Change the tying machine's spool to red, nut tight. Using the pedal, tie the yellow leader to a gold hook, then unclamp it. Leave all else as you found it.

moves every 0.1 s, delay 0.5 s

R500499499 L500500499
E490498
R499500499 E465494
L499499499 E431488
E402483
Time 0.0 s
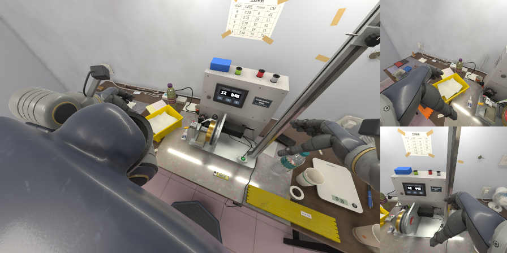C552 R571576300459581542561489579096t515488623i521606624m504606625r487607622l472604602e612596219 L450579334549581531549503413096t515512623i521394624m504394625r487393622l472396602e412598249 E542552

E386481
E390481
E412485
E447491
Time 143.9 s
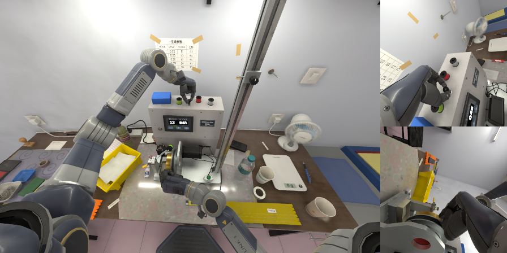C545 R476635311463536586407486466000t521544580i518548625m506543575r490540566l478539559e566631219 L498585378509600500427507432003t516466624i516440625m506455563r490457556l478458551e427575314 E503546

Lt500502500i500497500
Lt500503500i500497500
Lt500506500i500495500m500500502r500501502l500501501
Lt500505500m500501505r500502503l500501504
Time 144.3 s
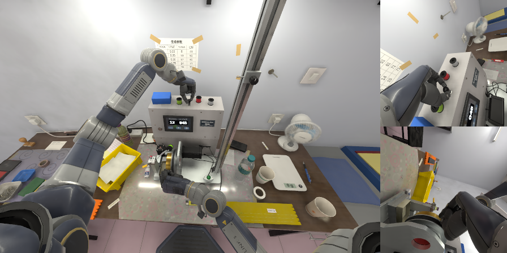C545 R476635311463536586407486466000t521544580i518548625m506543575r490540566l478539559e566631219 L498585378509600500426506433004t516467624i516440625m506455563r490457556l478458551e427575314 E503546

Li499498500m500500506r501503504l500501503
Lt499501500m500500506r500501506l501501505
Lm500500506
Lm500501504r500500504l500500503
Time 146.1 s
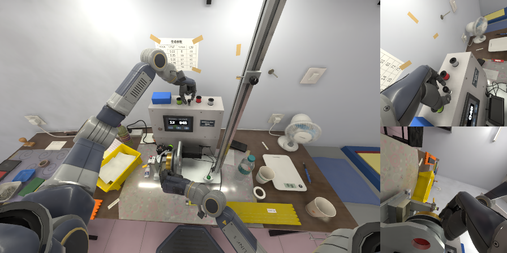C545 R476635311463536586407486466000t521544580i518548625m506543575r490540566l478539559e566631219 L498585378509600500427506432014t515474624i515433625m507457574r490460566l479461559e427575314 E503546

L501483500501500501500
L501475496506500505500
L499472490511500508500
L491481476514504508500
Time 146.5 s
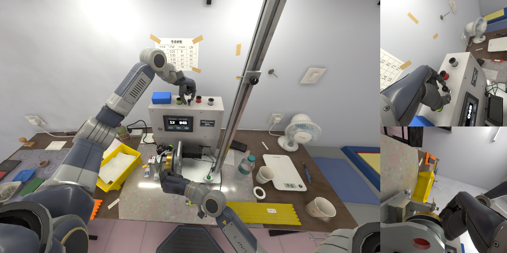C545 R476635311463536586407486466000t521544580i518548625m506543575r490540566l478539559e566631219 L498585377509600500426506433014t515474624i515433625m507457574r490460566l479461559e427576314 E503546

L483494464514508507500e469510487
L478503458514510506500e464516482
L478508456513511506500
L481514458513512506500
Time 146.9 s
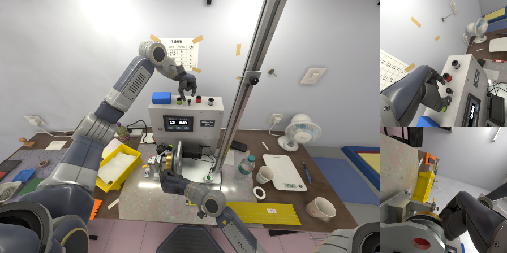C545 R476635311463536586407486466000t521544580i518548625m506543575r490540566l478539559e566631219 L498578377506600503426507433021t515478624i515428625m507457574r490460566l479461559e428571315 E503546

L483519461513512506500
L485526465513511506500
L488531467513511505500
L489536469513511505500e481539456
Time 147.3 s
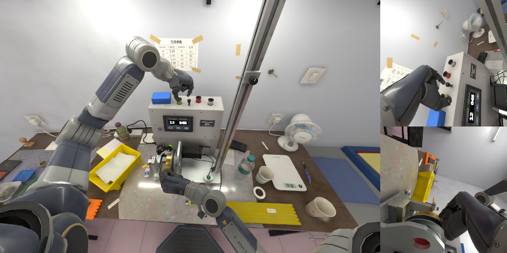C545 R476635311463536586407486466000t521544580i518548625m506543575r490540566l478539559e566631219 L492574365496597525419512442021t515479624i515428625m507457574r490460566l479461559e416573310 E503546

L490539471513511506500
L491540472513511506500
L491540472512511506500
L492537474512511505500e501533426
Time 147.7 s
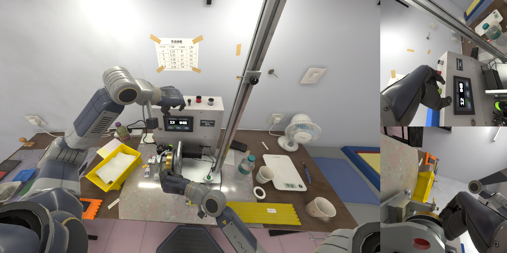C545 R476635311463536586407486466000t521544580i518548625m506543575r490540566l478539559e566631219 L484582349494589546410515460021t515479624i515428625m507457574r490460566l479461559e405586298 E503546

L493534477511510505500e501521427
L494534485510508504500e499507438
L496538499508507504500e494496457
L497536510505505503500e494493481
